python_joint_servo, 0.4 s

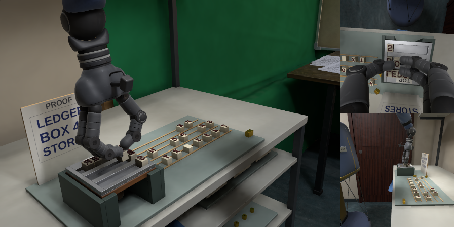R joints 125 11 -118 104 -66 38 82, 657 47 114, -16 -7 -98, -14 99 -5, 9, tips 0 -17 159, 15 14 161, -15 15 161. Torso joints 555. Base. Camera 125 316 421, 74 -56 -37, -62 -79 -5
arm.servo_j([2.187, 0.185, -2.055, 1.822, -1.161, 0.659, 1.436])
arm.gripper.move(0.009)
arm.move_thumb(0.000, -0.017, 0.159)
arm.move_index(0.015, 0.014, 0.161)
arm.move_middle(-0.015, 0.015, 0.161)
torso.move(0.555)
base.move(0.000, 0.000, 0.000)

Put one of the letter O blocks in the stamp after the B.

arm.servo_j([2.186, 0.190, -2.057, 1.842, -1.155, 0.624, 1.443])
arm.gripper.move(0.000)
arm.move_thumb(0.000, -0.013, 0.157)
arm.move_index(0.015, 0.012, 0.159)
arm.move_middle(-0.015, 0.012, 0.160)
